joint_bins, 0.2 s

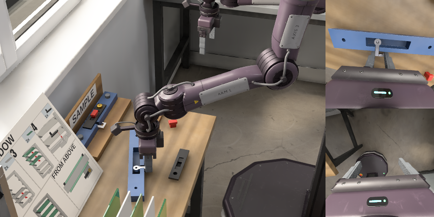R joints -6 2 -12 100 8 -93 5, 412 -163 111, 0 0 -100, 0 -100 0, 110. L joints 3 2 30 75 -2 -79 -5, 410 418 25, 0 0 -100, 39 -92 0, 26. Torso joints 821. Base. Camera -11 1339 1027, 29 -73 -62, -93 -36 -2

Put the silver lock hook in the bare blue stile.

128 128 128 128 128 128 128 255 128 128 128 127 128 129 128 0 128 128 128 128
